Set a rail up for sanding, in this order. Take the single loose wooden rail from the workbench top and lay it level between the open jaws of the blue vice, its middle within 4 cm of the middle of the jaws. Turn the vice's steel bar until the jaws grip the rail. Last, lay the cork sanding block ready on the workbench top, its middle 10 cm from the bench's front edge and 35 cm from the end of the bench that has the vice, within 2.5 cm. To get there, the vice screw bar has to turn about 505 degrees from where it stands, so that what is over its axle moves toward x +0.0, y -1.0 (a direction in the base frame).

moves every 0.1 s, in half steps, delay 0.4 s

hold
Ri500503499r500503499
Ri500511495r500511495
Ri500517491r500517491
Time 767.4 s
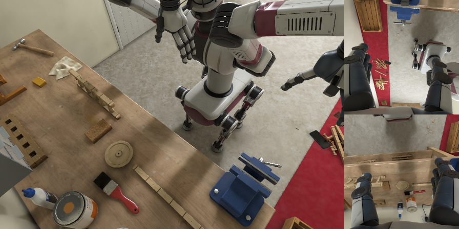C556 R495618398500600500574500433126t500425645i523574647m500574647r477574647e446593452 L587610330500600500426500567126t500576645i523426647m500426647r477426647e536588379

Ri500519489r500519489
Ri500514491r500514491
Ri500512491r500512491
Ri500509493r500509493
hold
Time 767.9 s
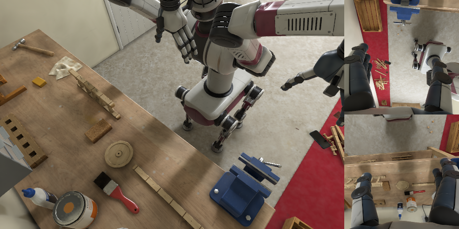C556 R495618398500600500574500433126t500425645i523585641m500574647r477585641e446593452 L587610330500600500426500567126t500576645i523426647m500426647r477426647e536588379

Rt500501500i500504497m500499500r500504497 Lt500499500i500501500m500501500r500501500
R492512502495500496500t500509500m500491500 L491508489500506500500t500491500i500509500m500509500r500509500
R481530507490500487500t500512500m500488500 L474520471500516500500t500488500i500512500m500512500r500512500
R467550510484500481500t500511500m500489500 L454532453500524500500t500489500i500511500m500511500r500511500
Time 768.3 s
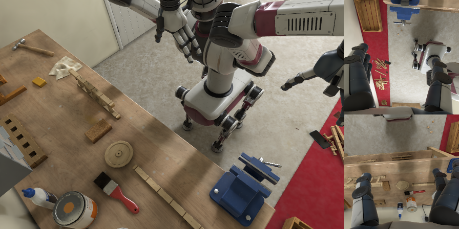C556 R495618398500600500574500433126t500424645i523600631m500574647r477600631e446593452 L587610330500600500426500567126t500576645i523426647m500426647r477426647e536588379

R459562513481500479500t500509499m500490499 L444540440500532500500t500491500i500511500m500511500r500511500
R457564514479500475500t500508499m500489499e411572557 L442544432500536500500t500493500i500511500m500511500r500511500e483526480
R458564515478500474500t500507500m500489500e414580562 L439546431498538501500t500494500i500511500m500511500r500511500e485528474
R455568515478500474500t500506500m500488500e424584568 L437548428498538501500t500494500i500511500m500511500r500511500
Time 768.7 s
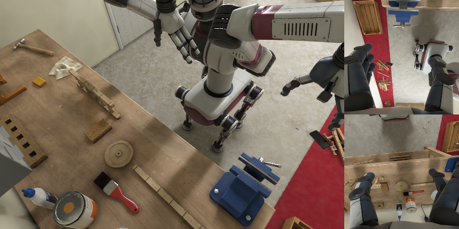C556 R492622399506600495574493433113t500433646i523603629m500564647r477603629e441595455 L583613326500600500431500572113t500567645i523436647m500436647r477436647e535589379

R457568514479500475500t500507500m500487500e432586574 L438546430498538501500t500493499i500511500m500511500r500511500
R458566515479500475500t500508500m500488500e444590575 L439546431498536501500t500492499i500511500m500511500r500511500
R458568515479500475500t500509500m500488500 L438548430498536501500t500491499i500511500m500511500r500511500
R459564513481500476500t500509500m500488500 L440544433498534501500t500491500i500505500m500505500r500505500
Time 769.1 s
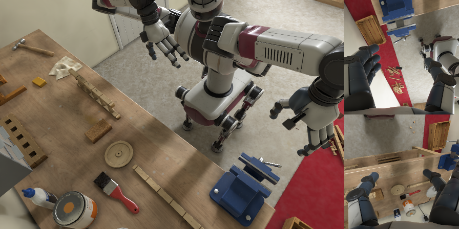C556 R483636402523595479571469436092t500442645i523603629m500552647r477603629e423609467 L570623311500600501452500588093t500559646i523448647m500448647r477448647e532594375

R468554512483500480500t500509500m500488500 L450538443498530501500t500490500i500505500m500505500r500505500
R479534508488500488500t500509500m500495500 L468524461498522501500t500490500
R490516503495500496500t500509500m500495500 L485512483t500490500
Rt500509500 Lt500493499i500506499m500506499r500506499
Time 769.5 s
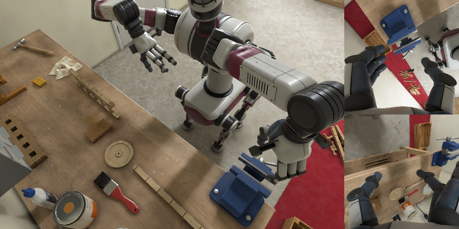C556 R475651405539585464563447443070t500449645i523603629m500537647r477603629e410628484 L557633297500600501477499597073t500551645i523461647m500461647r477461647e531599368

Rt500511500 Lt500497500i500501500m500501500r500501500
Rt500508500m500499500 Lt500493499i500504499m500504499r500504499
R497500499t500508498i500498502m500486496r500498502 L499500498t500499500i500498500m500498500r500498500
Rt500504500i500500499m500499500r500500499
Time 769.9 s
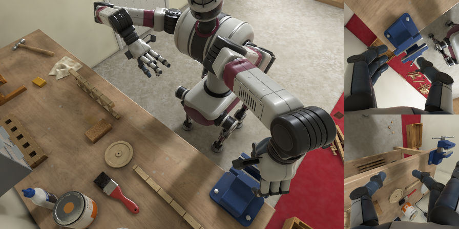C556 R471657406545579459559439447052t500459645i523603629m500529647r477603629e408638495 L551637290500600501490499599059t500540645i523464647m500464647r477464647e532602364

Rt500507498i500499501m500492498r500499501 L498502501
Rt500503501i500500499m500506502r500500499 L493510500502502499500
Rt500502500i500503497m500505501r500503497 L482522497505506497500
Ri500503497r500503497 L466536494508512493500e493512492
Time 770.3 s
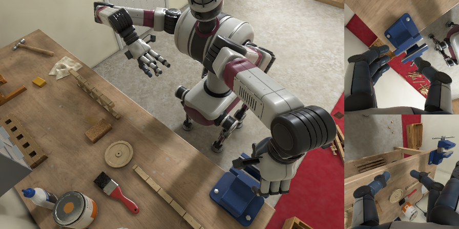C556 R471657406545579459559439447036t500468645i523602630m500522645r477602630e408638495 L551637290500600500489500599052t500536645i523466646m500466646r477466646e532602364

L452550493511516491500e493512495
Ri500504496r500504496 L440560496513520490500e493512495
L426568497513524490500e491516493
L410574502510528489500e485518495
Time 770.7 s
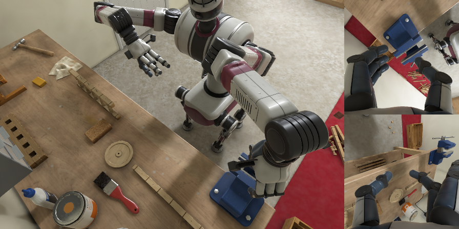C556 R471656406545579459559439447036t500471645i523600632m500525646r477600632e408638495 L548640290502600503492498600055t500537645i523465646m500465646r477465646e531603364

L397574507508532490500e485518502
L388570515506536494500e486518499
L379570520503538498500e487518498
L373568524501538502500e483522503
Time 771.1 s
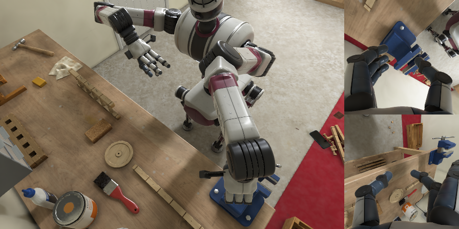C556 R471657406545579459559439447037t500471645i523600631m500527646r477600631e408638495 L535654289511599511508488599055t500537645i523465646m500465646r477465646e530606362

R499502498 L368556531499536505500e480522502
L370540539496534509500e484516505
L375530541496530514500e489516504
L383522541496526516500e485514506
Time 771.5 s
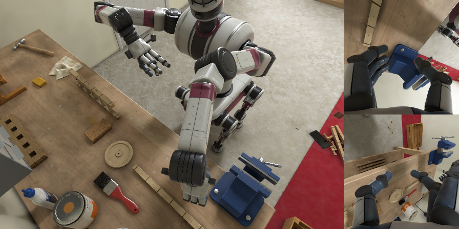C556 R471656406545579459559439447037t500471645i523600631m500527646r477600631e408638495 L511669293518598511533484593055t500537645i523465646m500464646r477464646e527611362

L393512539496522516500e489512509
L408504538496520516500e491508505
L427500529497514515500e496506505
L446496522498510513500e499504503
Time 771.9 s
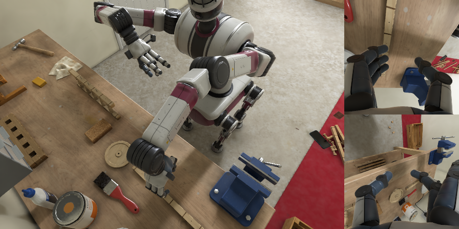C556 R471656406545579459559439447037t500471645i523600631m500527646r477600631e408638495 L483678301514599505555489583055t500537645i523464646m500464646r477464646e523616362

L465496516499506510500
L482498508
hold
hold
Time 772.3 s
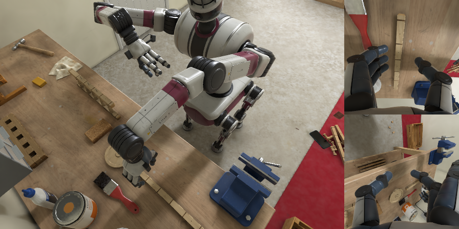C556 R471656406545579459559439447037t500471645i523600631m500527646r477600631e408638494 L465678308503600501566497575055t500537645i523464646m500464646r477464646e520618363

L500500500
hold
L500504500t500497500i500503500m500503500r500503500
L502518499t500495500i500505500m500505500r500505500
L502538499
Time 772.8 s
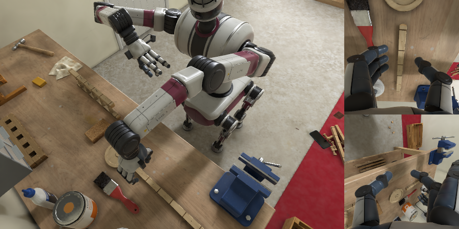C556 R471656406545579459559439447037t500471645i523600631m500527646r477600631e408638495 L462678310500600500567500574055t500537645i523464646m500464646r477464646e520618364

L502558499t500495500i500505500m500505500r500505500
L502568499t500495500i500505500m500505500r500505500
L502568499t500495500i500505500m500505500r500505500
L502566499t500495500i500505500m500505500r500505500
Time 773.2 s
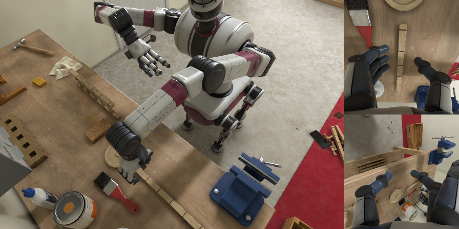C556 R471656406545579459559439447037t500471645i523600631m500527646r477600631e408638495 L462680310500600500567500574050t500535645i523467646m500467646r477467646e520618364

L500554500t500495500i500505500m500505500r500505500
L500540500t500495500i500505500m500505500r500505500
L500522500t500495500i500505500m500505500r500505500
Lt500495500i500505500m500505500r500505500
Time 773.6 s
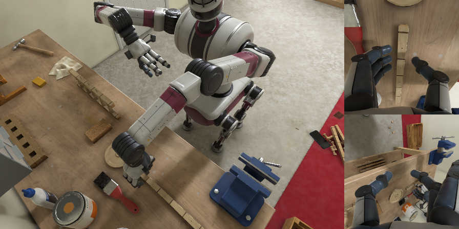C556 R471656406545579459559439447037t500471645i523600631m500527646r477600631e408638495 L462694310500600500567500574040t500530645i523473646m500473646r477473646e519621363

Lt500495500i500505500m500505500r500505500
Lt500495500i500505500m500505500r500505500
Lt500496500i500505500m500505500r500505500
Lt500496500i500505500m500505500r500505500
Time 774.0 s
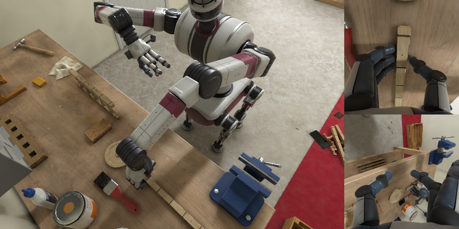C556 R471656406545579459559439447037t500471645i523600631m500527646r477600631e408638495 L462702310500600500567500574029t500524645i523478646m500478646r477478646e518624363

Lt500501500i500501500m500501500r500502500
Lt500489496i500504498m500504498r500504498
Lt500478490i500510496m500510496r500510496
Lt500469484i500515494m500515494r500515494
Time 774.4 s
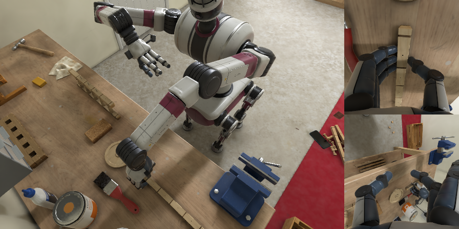C556 R471656406545579459559439447037t500471645i523600631m500527646r477600631e408638495 L462702310500600500567500574020t500521645i523483647m500483647r477483647e518624363

Li500515494m500515494r500515494
Li500516493m500516493r500516493
hold
L500492500
L502474499
L511456503
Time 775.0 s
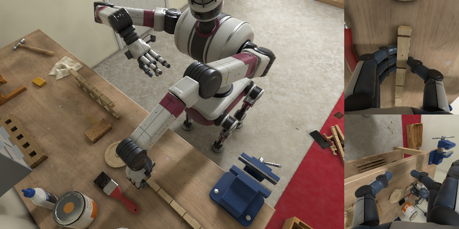C556 R471656406545579459559439447037t500471645i523600631m500527646r477600631e408638495 L462702310500600500567500574016t500518644i523484646m500484646r477484646e518624363

L532444511
L555444519
L569452522
L572462525
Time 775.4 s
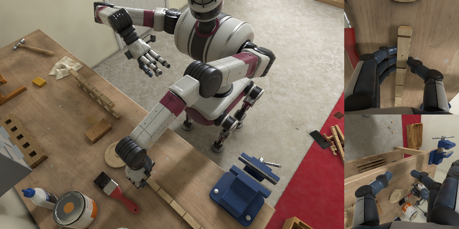C556 R471657406545579459559439447037t500471645i523600631m500527646r477600631e408638495 L462698310500600500567500574016t500518644i523484646m500484646r477484646e518623363

L567470523
L552476518
L527488510
hold
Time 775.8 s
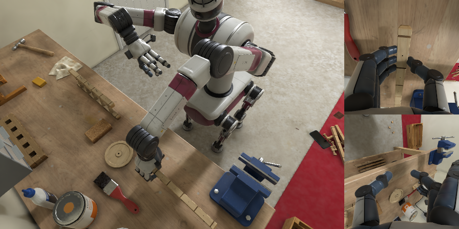C556 R471656406545579459559439447037t500471645i523600631m500527646r477600631e408638495 L474688313499600500567500574016t500518644i523484646m500484646r477484646e524607368

L499500498
L499498498499500498500
L500496500
R501488502e508472514 L501484502e505490504
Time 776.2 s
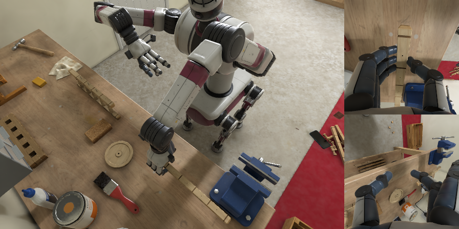C556 R471656406545579459559439447037t500471645i523600631m500527646r477600631e408638495 L483684316499600500567500574016t500518644i523484646m500484646r477484646e531596372

R504470502498500501500e520432530 L501464502498500501500e515478505
R506450506497500502500e533402541 L504442502497500502500e520468507
R506442506e538392540 L505438504497500502500e522466506
R501440502498500501500e542392536 L500438500e519470505
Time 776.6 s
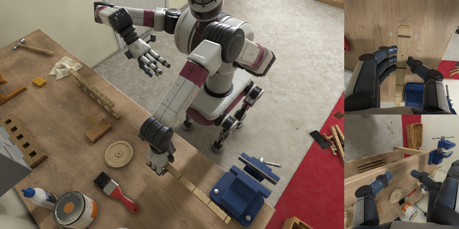C556 R471656406545579459559439447037t500471645i523600631m500527646r477600631e408638495 L483684316500600500567500574016t500518644i523484646m500484646r477484646e531596372

R500446500e540404528 L500448500e515478503
R500454500500500500500e536416523 L500454500e512484500
R499460498e536418518 L500460500e509490499
R496462498502500499500e537418515 L499464498e506496499
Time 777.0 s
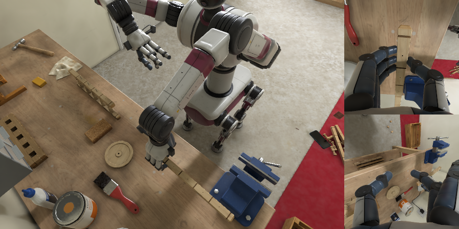C556 R472645407545579458560439448037t500471645i523600631m500527646r477600631e414620502 L483671317498600498567503574016t500518644i523484646m500484646r477484646e535590374

R495466496e537418511 L498472497e502504496
R495476496502500499500e536422507 L496484498501500497500e501516495
R495494496503500498500e527444498 L497502499
R495506496e512476500 L499512498502500499500
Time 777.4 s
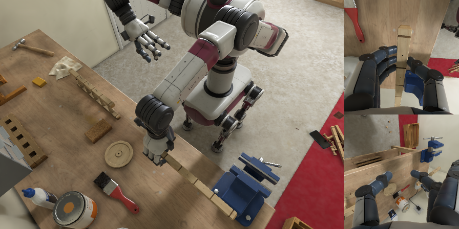C556 R472635407545579458560438449037t500471645i523600631m500527646r477600631e422600507 L483661317499600498567502574016t500518644i523484646m500484646r477484646e538586374

Re504492500
hold
hold
hold
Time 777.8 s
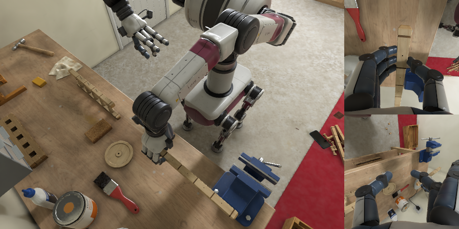C556 R471632406546579459559439448037t500471645i523600631m500527646r477600631e429585508 L483659317500600500567500574016t500518644i523484646m500484646r477484646e539588373

R511514480495502496500 L523502500499500498500
R526526457491502489500 L552500506
R544532441486500485500 L582492510497498499500
R552540430484500484500 L596494513
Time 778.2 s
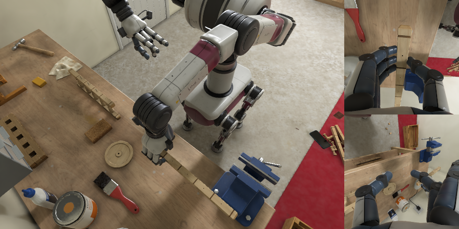C556 R471631406546579459559439448037t500471645i523600631m500527646r477600631e430584508 L483659316499600500567501574016t500518644i523484646m500484646r477484646e539589372

R553548420483500482500 L602500512
R554550418482500481500 L604500511499500498500
R555550419481500479500 L605498513
R556548421481502479500 L603498514499500498500
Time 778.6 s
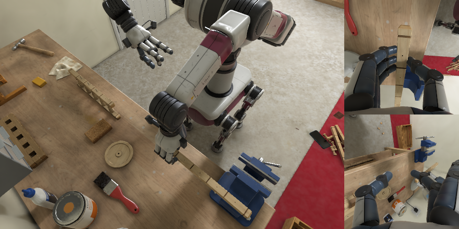C556 R478637396552572454554431452037t500471645i523600631m500527646r477600631e428586502 L496659317500600499567501575016t500518644i523484646m500484646r477484646e544579374

R555550419482502481500 L602502512498500497500
R555550417482502481500 L599506511
R555550419481502479500 L585510510499500498500
R554548422482502481500 L565512508
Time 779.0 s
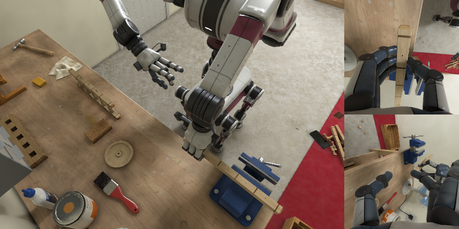C556 R489648379561558446543419461037t500471645i523600631m500527646r477600631e427596486 L518659320499600498567502575016t500518644i523484646m500484646r477484646e558565378

R547544430483502482500 L535508505
R538536443485502486500
R522520466 L500498500499500498500
R507506489496500498500 Lt500473487i500515495r500517493
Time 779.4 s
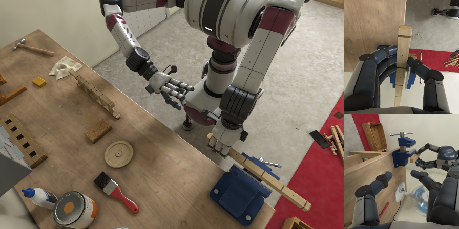C556 R501658361568542439531409472037t500471645i523600631m500527646r477600631e428614469 L537661322500600497567502575016t500518644i523484646m500484646r477484646e570558380

L501498502
hold
hold
R500500500 L502518499501500497500
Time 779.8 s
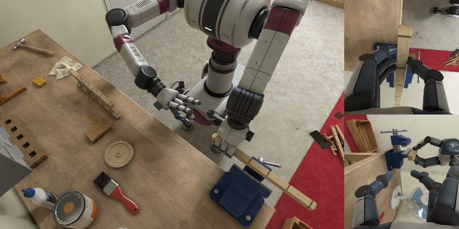C556 R507664351570531436523405479037t500471645i523600631m500527646r477600631e433632460 L540662322500600497566502575016t500518644i523484646m500484646r477484646e572557380

L502538499502500496500
L502556499
L502564499
L500568500
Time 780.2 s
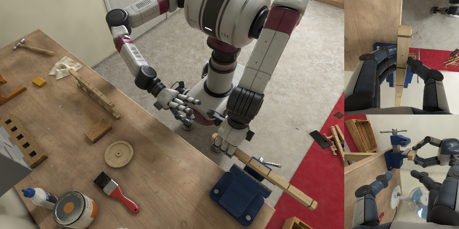C556 R507664351570531436523405479037t500471645i523600631m500527646r477600631e433632460 L540662322500600497567502575016t500518644i523484646m500484646r477484646e572557380

L500566500
L500554500
L500540500
L501520502
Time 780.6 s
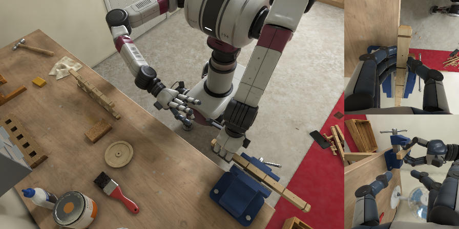C556 R507664351570531436523405479037t500471645i523600631m500527646r477600631e433632460 L541674322502600498567500575016t500518644i523484646m500484646r477484646e569562375

L501506502
hold
hold
L499502498
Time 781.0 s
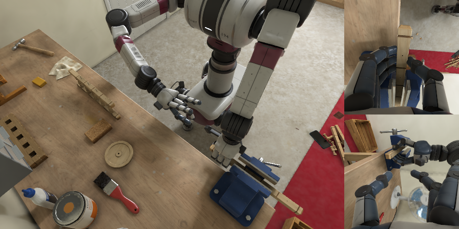C556 R507664351570531436523405479037t500471645i523600631m500527646r477600631e433632460 L540685322502600498567500575016t500518644i523484646m500484646r477484646e566567370

L498504497
hold
hold
hold
hold
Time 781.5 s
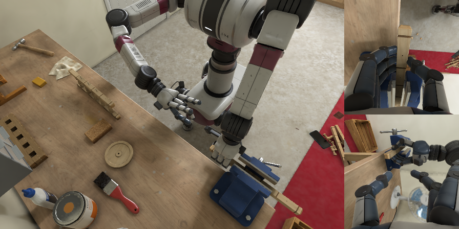C556 R507664351570531436523405479037t500471645i523600631m500527646r477600631e433632460 L540686322502600498567500575016t500518644i523484646m500484646r477484646e566568369

L500502500t500479491i500512496m500512496r500513495
Lt500493498i500504499m500504499r500505499
Lt500501500i500499500m500499500r500499500
Lt500502500i500498500m500498500r500498500
Lt500503500i500497500m500497500r500497500
L500496500t500503500i500496500m500496500r500496500
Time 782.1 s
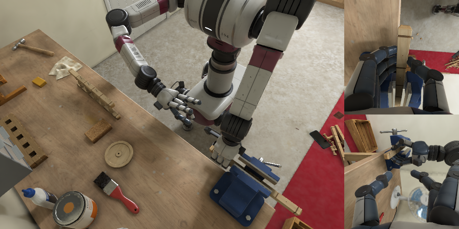C556 R507664351570531436523405479037t500471645i523600631m500527646r477600631e433632460 L540686322502600498567500575016t500518644i523484646m500484646r477484646e565568369

L502478499t500513500i500487500m500487500r500487500
L503456501t500520500i500480500m500480500r500480500
L512440505499496503500t500527500i500475500m500475500r500475500
L523436507500490507500t500529500i500472500m500472500r500471500
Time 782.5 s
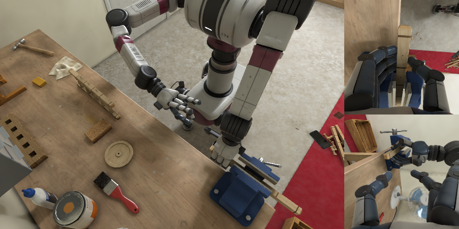C556 R507664351570531436523405479037t500471645i523600631m500527646r477600631e433632460 L540686322502600498567500575022t500521645i523482646m500482646r477482647e565568369

L530452508498482517500t500531500i500471500m500471500r500471500
L533470509497476523500t500531499i500470499m500470499r500470499
L537482508498472524500t500522500i500482500m500482500r500482500
L538486510498472524500t500514499i500490500m500490500r500490500e573480513
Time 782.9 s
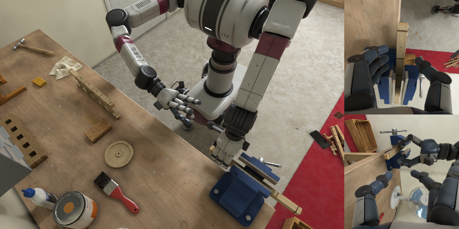C556 R507663351570531436523405480037t500471645i523600631m500527646r477600631e433632460 L542676322500600497565502576062t500541645i523461647m500461647r477461647e568564373

L538490513500474523500i500496500m500495500r500496500e535480524
L538490513499476522500t500502500e483478538
L537490511499476522500e454480541
L541490511497472523500e457486534
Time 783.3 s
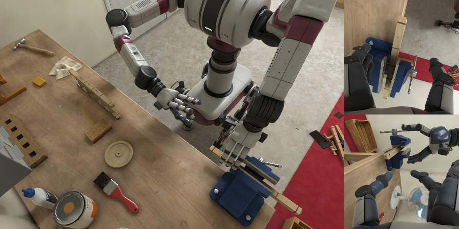C556 R507664351570531436523405479037t500471645i523600631m500527646r477600631e433632460 L549670324485599494549512586126t500573646i523429647m500429647r477429647e583557376

L543490510496470525500t500499500e469492525
L543490510496472525500e482494517
L541490511496472525500e493498509
L540492509496470525500e503498501
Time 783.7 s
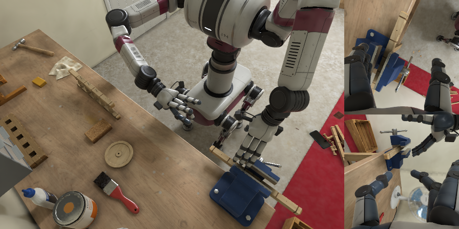C556 R507664352571531436523405479037t500471645i523600631m500527646r477600631e433632460 L557668327470595489530520593126t500576645i523426647m500425647r477426647e584552383

L542496508497470527500e512500493
L542500508499472526500e521504485
L540504505498472524500e521508481
L537504504498472524500e513514474
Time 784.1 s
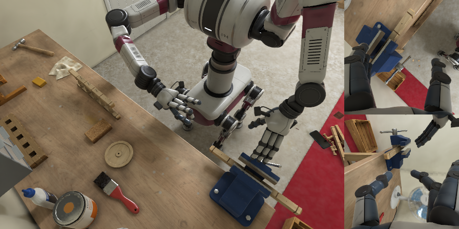C556 R507664351570531436523405479037t500471645i523600631m500527646r477600631e433632460 L566666329456587479505526597126t500575645i523426647m500425647r477426647e580551387

L539508503498472524500e505520465
L539510500497472527500e503528454
L538514498497470527500e505534449
L537516497496470525500e504542444
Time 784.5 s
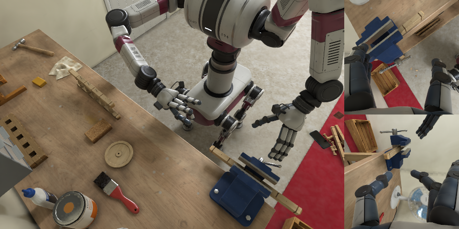C556 R507664351570531436523405479037t500471645i523600631m500527646r477600631e433632460 L574665330446578467479526594126t500575645i523426647m500425647r477426647e584552384

L535520496496472525500e508548439
L535522493498472524500e508554439
L536524490498470524500e529552446
L533526490496470525500e557544455
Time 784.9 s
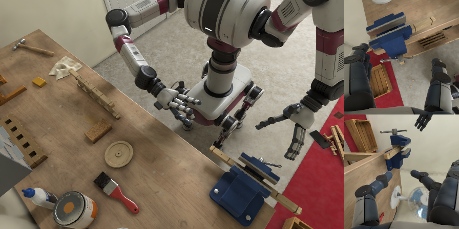C556 R507664351570531436523405479037t500471645i523600631m500527646r477600631e433632460 L582667329441566453455521587126t500575645i523426647m500425647r477426647e585557375

L533526490497472527500e561548457
L534526491497472527500e547552458
R506512494498500497500 L533526490496472525500e554552466
R515528486493500492500 L533528490496470525500e569544476
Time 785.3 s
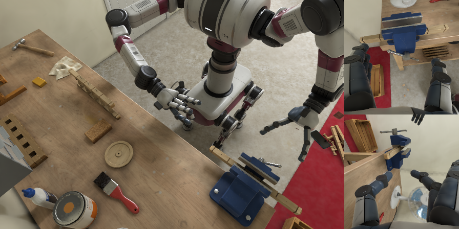C556 R507664351570531436523405479037t500471645i523600631m500527646r477600631e433632460 L590672327442554440435513575126t500575645i523426647m500425647r477426647e587568363

R526544478488500488500 L535526489496470525500e573544483
R532554472486500485500 L533526490496472525500e575542489
R536562470485500483500 L533526490498472524500
R535562468485500483500 L533526490497472527500
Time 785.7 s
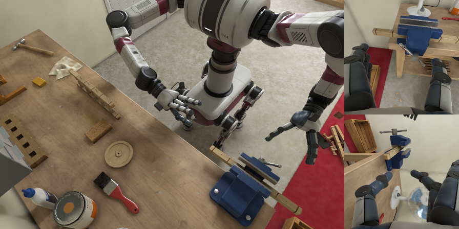C556 R508665351571529436522404481037t500471645i523600631m500527646r477600631e433634459 L597677325446542427419500559126t500575645i523426647m500425647r477426647e600578355

R536558467485502483500 L531524489497472527500
R541556467485502483500 L531526489496470525500
R543548463487500486500 L527530487498472524500
R546536459493500492500 L519534482499474522500
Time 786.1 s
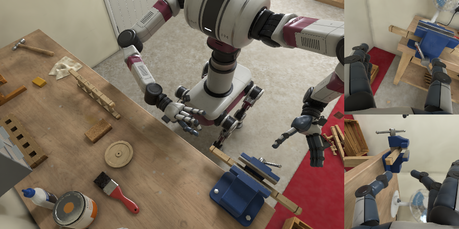C556 R515676345574515434511401490037t500471645i523600631m500527646r477600631e441656457 L605682322456531416410485541126t500575645i523426647m500425647r477426647e615587352

R545520462498502497500 L507540477498482517500
R537510469 L491546473
R525506479 L487538478
R510502489 L491518489
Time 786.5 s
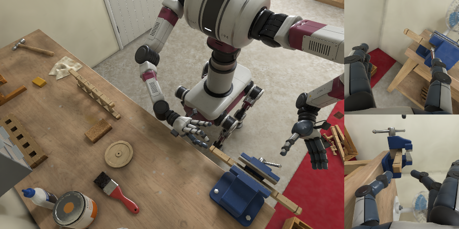C556 R524687337575501434501400500037t500471645i523600631m500527646r477600631e459676453 L611688319470522407408468522126t500575645i523426647m500425647r477426647e629597353

L497504499
hold
hold
R498502501t500504500i500503498m500496500r500503498 L500500500500498500500
